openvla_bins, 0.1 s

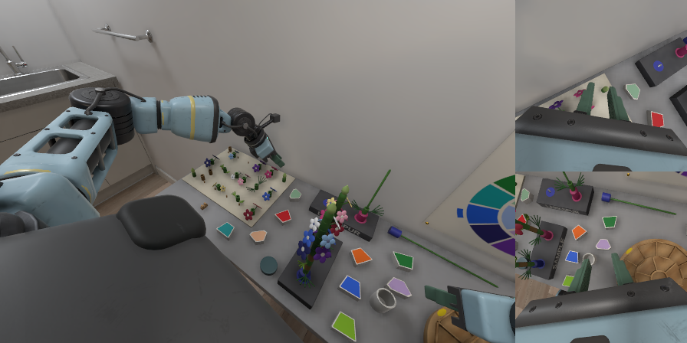R 320 210 327, 8 32 95, 98 12 -13, 38. L 76 -38 688, 61 50 61, 22 64 -74, 25. Base. Head 44 42. Camera 522, 0 -74 -67

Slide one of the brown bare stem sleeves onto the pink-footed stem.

128 128 128 128 128 128 88 114 120 138 128 121 123 58 128 128 128 128 128
